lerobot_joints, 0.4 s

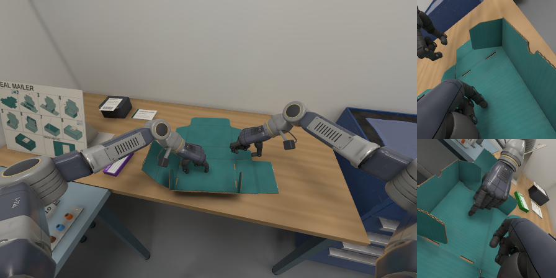R joints 43 79 -89 70 117 -65 -65, 543 -142 75, 1 10 -100, 14 99 10, 30, tips 16 16 107, 16 78 108, 6 43 74, -10 40 66, -21 39 60. L joints 31 73 -92 72 105 -59 -56, 513 45 17, 0 0 -100, -4 100 0, 39, tips 15 -11 125, 15 -86 126, 6 -44 72, -10 -41 64, -21 -40 57. Torso joints 582. Base. Camera 111 -3 587, 71 0 -70, -1 -100 0
{"right_j1.pos": 43.2, "right_j2.pos": 78.9, "right_j3.pos": -89.4, "right_j4.pos": 69.6, "right_j5.pos": 117.3, "right_j6.pos": -64.7, "right_j7.pos": -65.3, "right_grip.pos": 31, "right_thumb_x.pos": 16.1, "right_thumb_y.pos": 16.0, "right_thumb_z.pos": 106.8, "right_index_x.pos": 16.1, "right_index_y.pos": 77.8, "right_index_z.pos": 107.7, "right_middle_x.pos": 6.2, "right_middle_y.pos": 43.5, "right_middle_z.pos": 74.2, "right_ring_x.pos": -9.6, "right_ring_y.pos": 40.2, "right_ring_z.pos": 66.1, "right_little_x.pos": -20.9, "right_little_y.pos": 39.5, "right_little_z.pos": 59.8, "left_j1.pos": 31.1, "left_j2.pos": 73.2, "left_j3.pos": -92.2, "left_j4.pos": 72.0, "left_j5.pos": 105.0, "left_j6.pos": -58.6, "left_j7.pos": -56.4, "left_grip.pos": 40, "left_thumb_x.pos": 15.4, "left_thumb_y.pos": -11.2, "left_thumb_z.pos": 124.7, "left_index_x.pos": 15.3, "left_index_y.pos": -85.8, "left_index_z.pos": 126.0, "left_middle_x.pos": 6.2, "left_middle_y.pos": -43.6, "left_middle_z.pos": 71.6, "left_ring_x.pos": -9.8, "left_ring_y.pos": -40.8, "left_ring_z.pos": 63.6, "left_little_x.pos": -21.0, "left_little_y.pos": -39.7, "left_little_z.pos": 57.3, "t1.pos": 581.7, "forward.pos": 0.0, "left.pos": 0.0, "turn_left.pos": 0.0}

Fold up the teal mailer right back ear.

{"right_j1.pos": 33.2, "right_j2.pos": 74.0, "right_j3.pos": -85.8, "right_j4.pos": 43.9, "right_j5.pos": 117.9, "right_j6.pos": -70.8, "right_j7.pos": -81.4, "right_grip.pos": 30, "right_thumb_x.pos": 15.9, "right_thumb_y.pos": 15.7, "right_thumb_z.pos": 106.6, "right_index_x.pos": 15.9, "right_index_y.pos": 77.1, "right_index_z.pos": 107.6, "right_middle_x.pos": 6.3, "right_middle_y.pos": 43.7, "right_middle_z.pos": 73.8, "right_ring_x.pos": -9.7, "right_ring_y.pos": 39.6, "right_ring_z.pos": 66.1, "right_little_x.pos": -21.4, "right_little_y.pos": 39.5, "right_little_z.pos": 59.5, "left_j1.pos": 31.3, "left_j2.pos": 71.4, "left_j3.pos": -93.1, "left_j4.pos": 70.8, "left_j5.pos": 104.5, "left_j6.pos": -58.2, "left_j7.pos": -58.1, "left_grip.pos": 56, "left_thumb_x.pos": 15.5, "left_thumb_y.pos": -0.5, "left_thumb_z.pos": 124.6, "left_index_x.pos": 15.0, "left_index_y.pos": -93.9, "left_index_z.pos": 125.2, "left_middle_x.pos": 6.2, "left_middle_y.pos": -43.8, "left_middle_z.pos": 72.2, "left_ring_x.pos": -9.8, "left_ring_y.pos": -40.7, "left_ring_z.pos": 65.0, "left_little_x.pos": -21.1, "left_little_y.pos": -39.6, "left_little_z.pos": 58.1, "t1.pos": 580.4, "forward.pos": 0.0, "left.pos": -0.1, "turn_left.pos": 0.0}
